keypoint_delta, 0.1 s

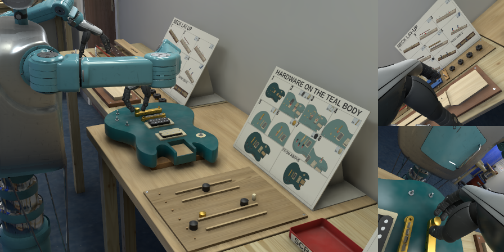R -168 666 1617, 0 100 1, -100 0 -3, 22, tips 15 29 124, 24 65 126, 6 65 125. L -365 564 1928, 0 100 0, -85 0 -53, 96, tips 15 12 123, 21 -106 124, 4 -106 125. Base. Camera 1612, 1 41 91, 100 -1 0

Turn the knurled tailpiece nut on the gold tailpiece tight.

R498501501494500514511500482t500500500i500500500m500499500 L500500500500500500500500500
